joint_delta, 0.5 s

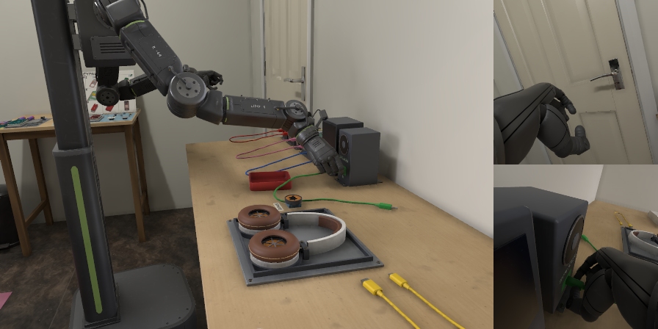R joints 23 31 -12 59 -11 -61 118, 565 -521 27, 49 -8 -87, -16 -99 0, 3, tips 12 29 89, 15 50 93, 6 38 53, -9 36 47, -18 36 43. L joints -17 28 1 131 -4 -42 59, 479 266 206, 62 -24 -75, -76 -42 -50, 12, tips 14 -22 91, 14 -56 92, 6 -36 62, -8 -34 55, -18 -32 50. Torso joints 820. Base. Camera 13 -1315 343, 33 90 -29, 93 -35 -4

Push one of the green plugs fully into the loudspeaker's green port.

R472519492547526455494503t501498500i499502499m500499504r500499503l500499503 L498499500500499501500499t500499500i500500500m500500500l500500500 B500500499
